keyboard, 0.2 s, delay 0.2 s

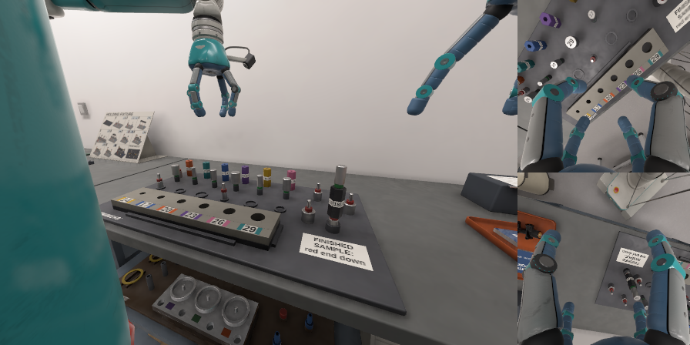R 231 -14 160, 0 100 0, -64 0 77, 126, tips 0 -73 123, 72 0 123, 0 72 123, -72 0 123. L -101 -15 403, -1 100 -1, 93 0 -37, 69, tips 0 46 124, 37 0 124, 0 -37 124, -37 0 124. Base. Head 50 18. Camera 1080, 0 30 95, 100 0 0

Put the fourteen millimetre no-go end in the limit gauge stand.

L> d2 f18 w5 q6 x26 thumb 0 -7 0 index -3 0 0 middle 0 3 0 ring 3 0 0
